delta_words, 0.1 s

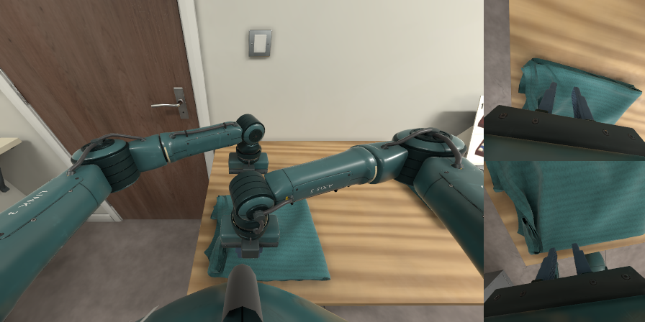R 16 427 175, 1 100 0, 100 -1 0, 30. L 17 426 382, -1 100 0, 100 1 1, 30. Base. Head 0 40. Camera 525, 0 64 77, 100 0 0

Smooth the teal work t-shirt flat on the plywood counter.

R down 2 tipaway 0 close 3 L right 1 down 2 close 3 B500500500
